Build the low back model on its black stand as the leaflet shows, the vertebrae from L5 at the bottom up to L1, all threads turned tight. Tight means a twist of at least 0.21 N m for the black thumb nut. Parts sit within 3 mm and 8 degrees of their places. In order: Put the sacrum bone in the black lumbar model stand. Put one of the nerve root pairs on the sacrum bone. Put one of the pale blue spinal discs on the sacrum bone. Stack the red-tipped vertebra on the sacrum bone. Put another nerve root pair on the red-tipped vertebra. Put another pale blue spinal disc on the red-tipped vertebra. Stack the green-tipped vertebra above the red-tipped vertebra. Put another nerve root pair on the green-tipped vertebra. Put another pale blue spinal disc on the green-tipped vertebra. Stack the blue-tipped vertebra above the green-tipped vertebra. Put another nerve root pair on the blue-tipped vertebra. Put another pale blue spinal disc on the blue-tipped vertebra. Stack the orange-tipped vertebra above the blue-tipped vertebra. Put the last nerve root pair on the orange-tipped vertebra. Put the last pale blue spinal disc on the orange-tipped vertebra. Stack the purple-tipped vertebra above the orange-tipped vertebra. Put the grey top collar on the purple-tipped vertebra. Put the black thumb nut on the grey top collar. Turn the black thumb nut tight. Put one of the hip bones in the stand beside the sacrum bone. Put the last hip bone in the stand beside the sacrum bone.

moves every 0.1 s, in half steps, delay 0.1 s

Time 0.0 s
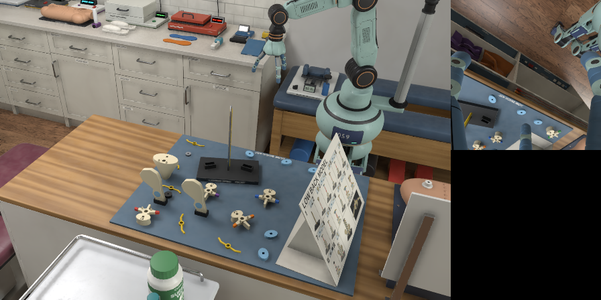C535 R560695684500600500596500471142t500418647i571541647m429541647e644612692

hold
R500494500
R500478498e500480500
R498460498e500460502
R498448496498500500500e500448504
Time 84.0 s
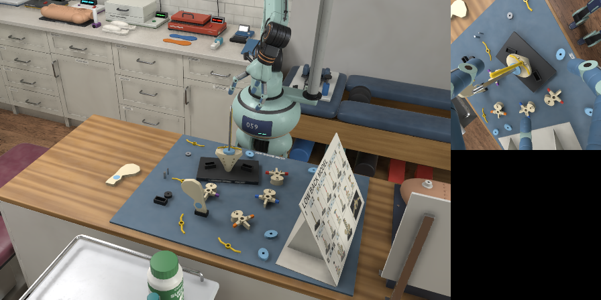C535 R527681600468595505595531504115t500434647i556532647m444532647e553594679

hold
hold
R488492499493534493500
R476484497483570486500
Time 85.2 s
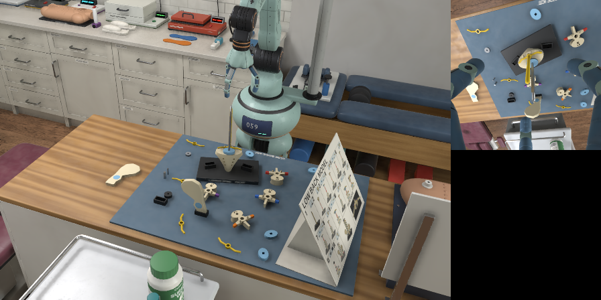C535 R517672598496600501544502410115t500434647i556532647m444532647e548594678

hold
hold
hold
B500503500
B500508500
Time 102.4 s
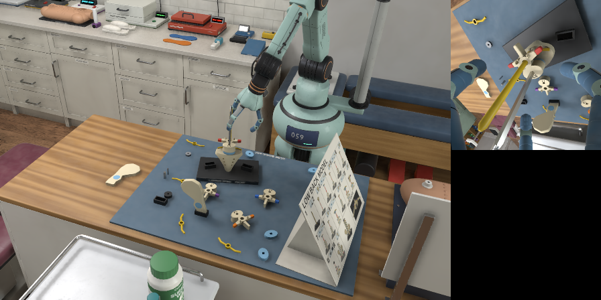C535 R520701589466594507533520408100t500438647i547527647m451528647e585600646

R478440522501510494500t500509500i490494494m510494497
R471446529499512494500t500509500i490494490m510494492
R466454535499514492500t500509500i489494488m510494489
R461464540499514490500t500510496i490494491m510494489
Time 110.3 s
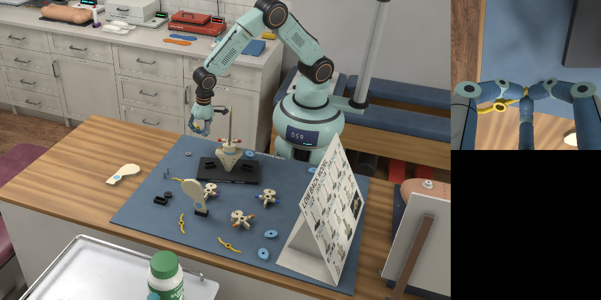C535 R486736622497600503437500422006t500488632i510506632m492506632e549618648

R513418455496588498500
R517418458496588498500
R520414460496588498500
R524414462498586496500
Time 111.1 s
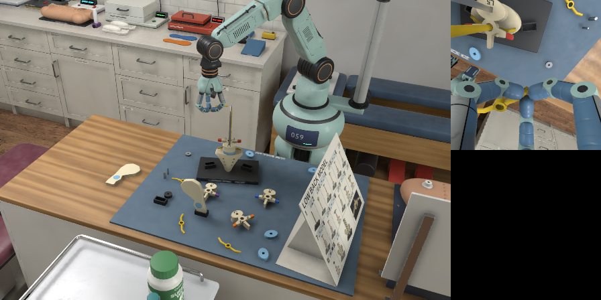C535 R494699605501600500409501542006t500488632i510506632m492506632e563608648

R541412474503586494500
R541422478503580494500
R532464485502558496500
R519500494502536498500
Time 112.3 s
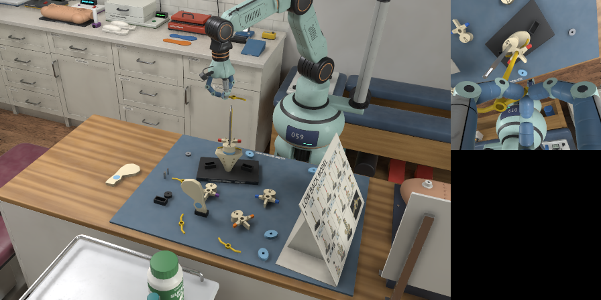C535 R505682595508600499471503596006t500488632i510506632m492506632e568606647

R500536498
R502534500
R500528500
R500518500
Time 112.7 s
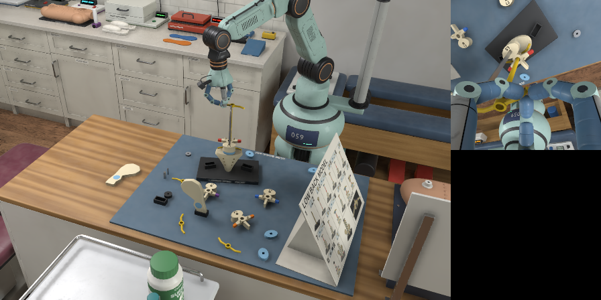C535 R504689594509600499473503596006t500488632i510506632m492506632e566607646

R500510500t500503499i498496498m500496499
hold
hold
hold
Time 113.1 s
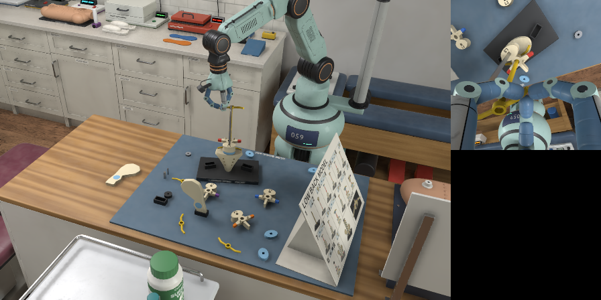C535 R504692594509600499473503596006t500489632i510506632m492505632e566608645

R500488500
R500476500
R502468500
R500468500
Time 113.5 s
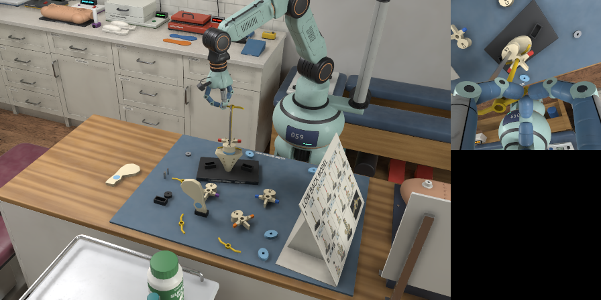C535 R504689594509600499473503596007t500488632i510506632m492505633e566607646

R500468500
R502470502
R511478509498498498500
R518490516498496498500
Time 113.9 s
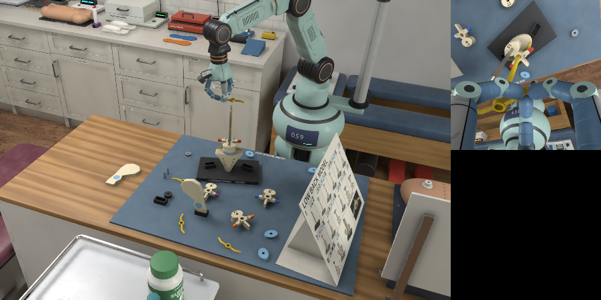C535 R504682594509600499473503596007t500488632i510506632m492505633e567606647

R515496514
hold
hold
R498500498
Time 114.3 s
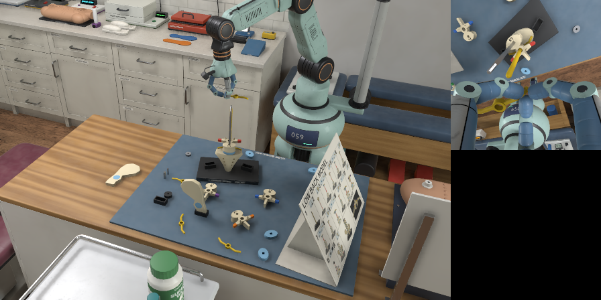C535 R507681596510600498471505596007t500488632i510506632m492505633e570604649

R498500498500498500500
R489504487502486504500
R482508476505474511500
R482520476505474511500
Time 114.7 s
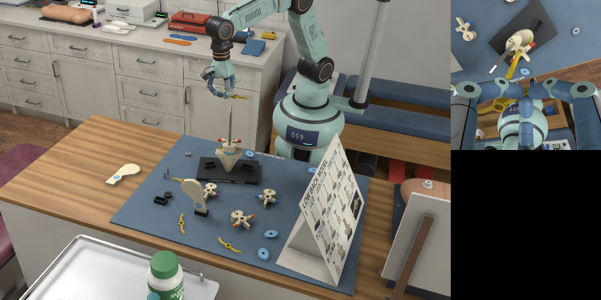C535 R506681595509600499467504594007t500488632i510506632m492505633e569605648

R486528482503480506500
R493532491
R498532498500496502500
R500526500
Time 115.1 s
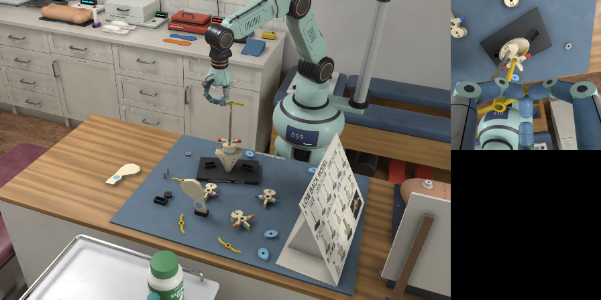C535 R503687591504600503454499589007t500488632i510506632m492505633e567608644

R500518500
R500510500
hold
hold
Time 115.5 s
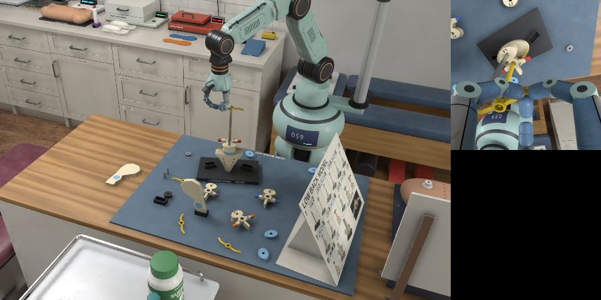C535 R503691591503600503453499588007t500488632i510506632m492505633e566608643

hold
R500514502499502492500m500497498
R500528502498502482500t500503499i498497498
R496534502497502470500m499498499
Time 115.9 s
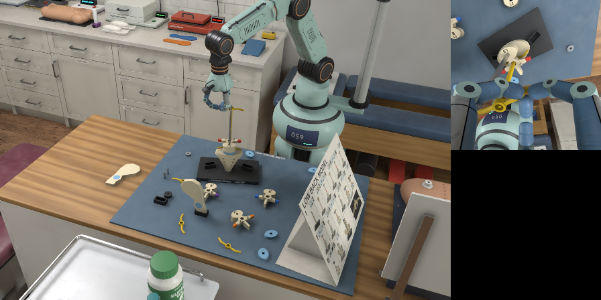C535 R503692592505600502453500589007t500488632i510506632m492505633e565609643

R496532502496502463500i499498498
R498528502497500475500
R498528500t500502499
R500540500i500498499
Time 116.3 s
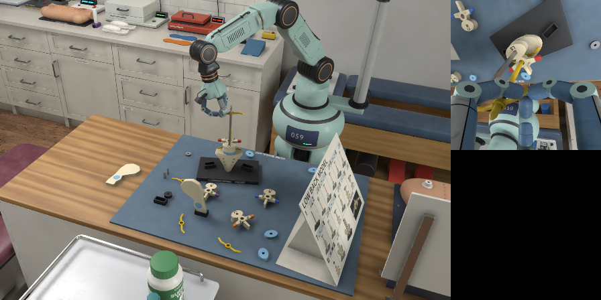C535 R503698592526597500456512589007t500488633i510506632m490505633e556616640

R500556500
R498568500
R500574500
R500568500500500500500
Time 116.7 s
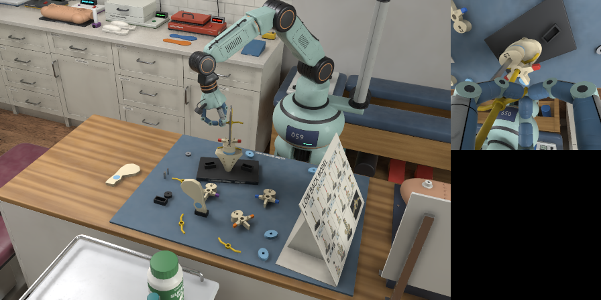C535 R503710592526596500456512589007t500488633i510506632m490505633e553619639

R500564500t500502499i499500500m503499499
R498546500i498501500m503500499
R500532500t500504501i497500502m504500501
R500514500m503499501
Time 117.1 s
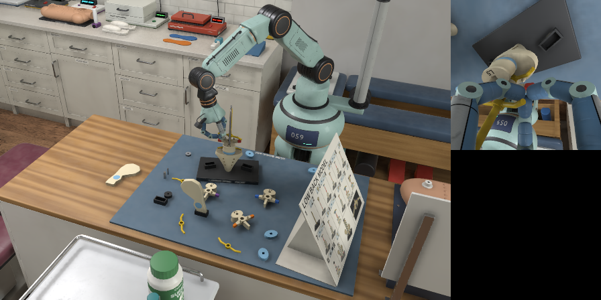C535 R503723592527596500455512589003t500491631i509505631m492504631e550624636

Rt500493501i506503501m493504501
R500500500i506503500
hold
hold
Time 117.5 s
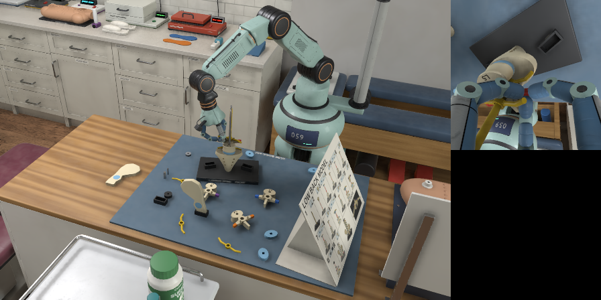C535 R503725592527596500456512589011t500487633i512507633m489506633e550624636

hold
hold
R490482501
R480464500
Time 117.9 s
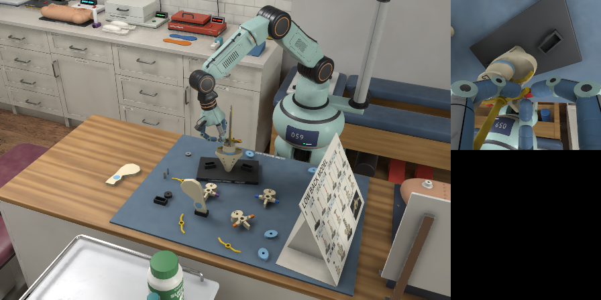C535 R503725592527596500455512589016t500485633i514508633m486508633e550624636

R478458502
R480462502
R486476500
hold
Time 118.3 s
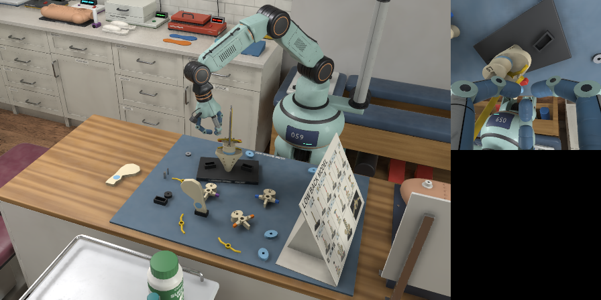C535 R498716592526596500456512589016t500485633i514508633m486508633e549624637

R500500500
hold
Rt500499500
Rt500492506i507504506m494504506
Rt500476514i524514515m476514515
Rt500455515i543525515m457525515
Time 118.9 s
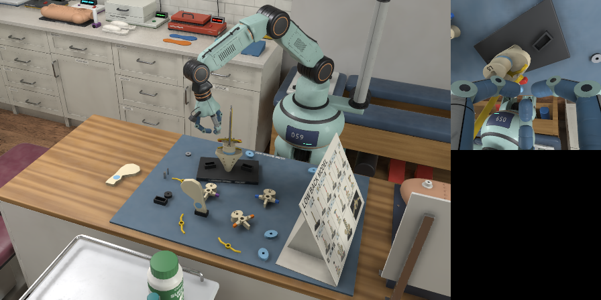C535 R498716592526596500456512589019t500482634i515509634m485509634e549624637

Rt500447508i544525508m456525508
Ri535520499m466520499
Rt500478497m481511497
hold
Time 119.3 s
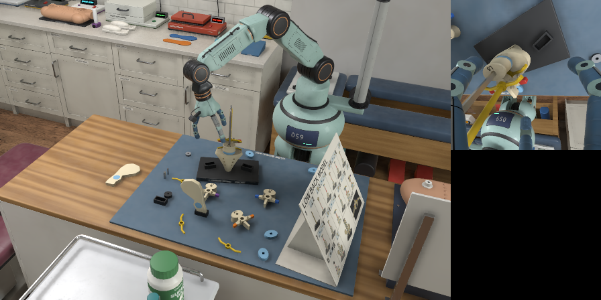C535 R498716592526596500456512589130t500427649i563536649m437536649e549624637

hold
R493478507500498500500t500505499i496498499m505497499
R488452515498494502500t500513500i490494500m511494500
R483424526496490502500t500513499
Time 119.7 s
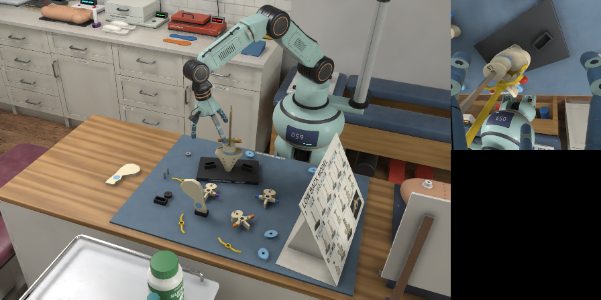C535 R498714592527596500455512588142t500420647i570540647m430540647e549624638

R480406536496486502500t500509499i491495499m509495499
R483394542496484504500t500505499i491495499m509495499
R491392547496480504500t500504500i491495500m509494500
R504394553495472506500t500505500i490494500m510494500
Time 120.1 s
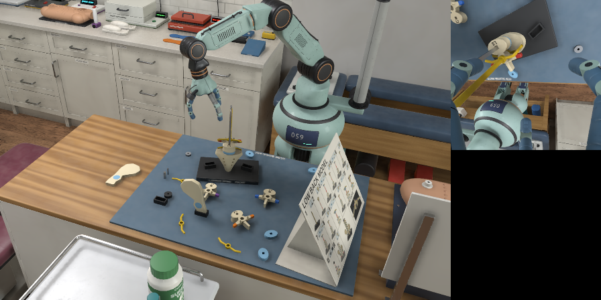C535 R494695600524597499447514583115t500434646i556532647m444533647e552617644

R518400556493460507500t500506500i489494500m511494500
R538414560491446509500t500508500i490494500m510494500
R558432563491432513500t500508500i490494500m510494500
R572464558491424513500t500508500i496498500m504497500
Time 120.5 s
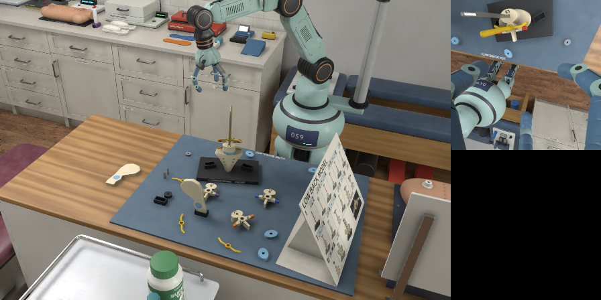C535 R497674612519598499424515563092t500441646i544526647m456526647e562606653

R579500549491420513500t500508500i496498500m504498500
R573544534493422513500t500509500
R562580521495430512500t500501500i496498500m504498500
R548602503497446508500t500501500i494496499m506497499
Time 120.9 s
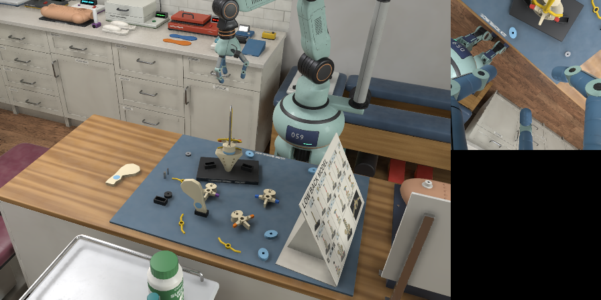C535 R513673622508600500401508510076t500452646i539522647m461522647e583596663

R533612490499460506500t500502500i498499500m502499500
R524614480500474504500t500506500i497498500m503498500
R522616478498482502500t500501500i501501500m499500500
R524614478498488502500t500502500i502501500m497501500
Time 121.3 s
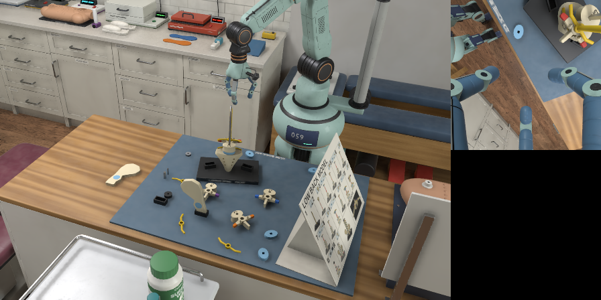C535 R521697621503600501403503477068t500455646i535520646m465520646e585595662

R530612481498490502500i503502500m497502500
R536612488498490502500
R541610492500490504500
R547604497500492504500
